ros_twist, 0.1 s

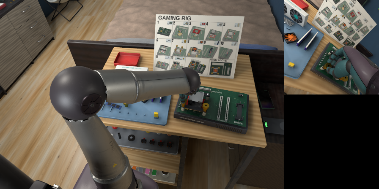R 464 -114 124, -1 0 -100, 100 5 -1, 11, tips 15 34 124, 23 60 126, 6 60 125, -10 40 66, -22 40 59. Base. Camera -109 -193 774, 62 28 -73, 33 -94 -8

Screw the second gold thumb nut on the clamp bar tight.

twist: {linear: {x: 0.000, y: 0.000, z: 0.000}, angular: {x: -0.02, y: 0.00, z: 1.62}}
gripper: {position: 0.011}
thumb: {thumb_x: 0.000, thumb_y: 0.000, thumb_z: 0.000}
index: {index_x: 0.000, index_y: 0.000, index_z: 0.000}
middle: {middle_x: 0.000, middle_y: 0.000, middle_z: 0.000}
ring: {ring_x: 0.000, ring_y: 0.000, ring_z: 0.000}
little: {little_x: 0.000, little_y: 0.000, little_z: 0.000}
cmd_vel: {linear: {x: 0.000, y: 0.000}, angular: {z: 0.00}}
